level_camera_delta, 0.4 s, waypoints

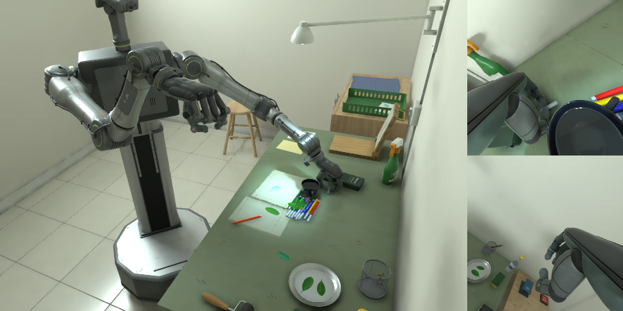R -74 408 768, 27 90 -34, 84 -39 -38, 11, tips 21 35 128, 21 76 130, 7 51 88, -12 48 79, -25 47 71. L 389 992 1247, -2 100 -5, -94 0 35, 0, tips 20 -44 127, 22 -66 129, 7 -52 80, -12 -49 72, -26 -48 65. Camera 1738, -3 53 85, 100 5 0

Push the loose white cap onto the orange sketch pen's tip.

R555610488473471485500t500500500i500500500m500500500r500500500l500500500 L483409474498503506500t500497499i500502499m500500500r500500500l501501501
